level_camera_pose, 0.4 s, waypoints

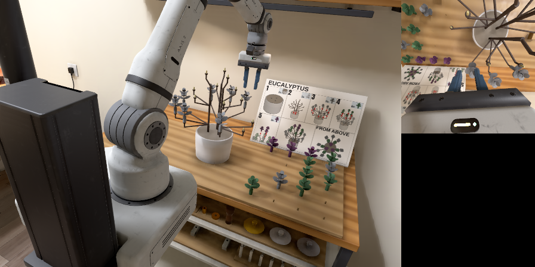R 210 315 992, 0 100 -1, -95 0 31, 29. Base. Camera 1466, 3 48 88, 100 -5 0
R552579498500600499405500531029 B500500500

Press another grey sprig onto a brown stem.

R560578479501600500401500489029
